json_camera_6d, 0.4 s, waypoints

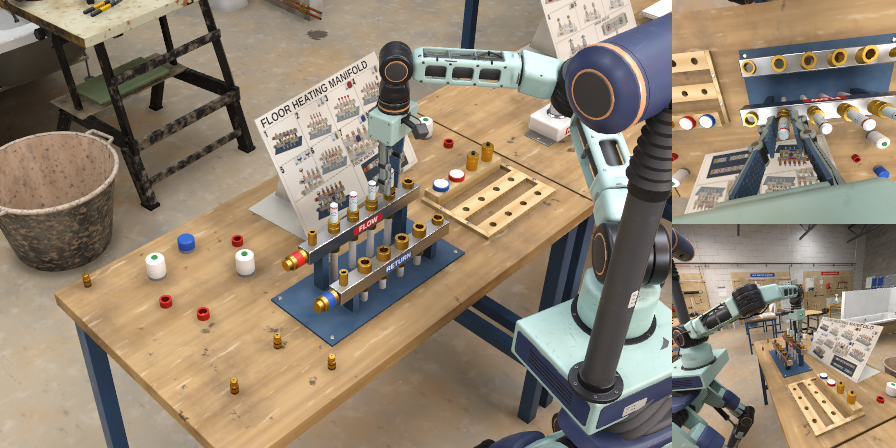R 114 -91 1846, -1 78 62, -59 50 -63, 24. Base. Camera 1253, 0 -78 -62
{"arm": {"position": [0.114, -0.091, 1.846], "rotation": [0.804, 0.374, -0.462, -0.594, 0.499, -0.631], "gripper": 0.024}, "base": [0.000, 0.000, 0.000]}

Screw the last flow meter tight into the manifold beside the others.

{"arm": {"position": [0.114, -0.088, 1.848], "rotation": [-0.010, 0.624, -0.781, -1.000, -0.009, 0.006], "gripper": 0.001}, "base": [0.000, 0.000, 0.000]}
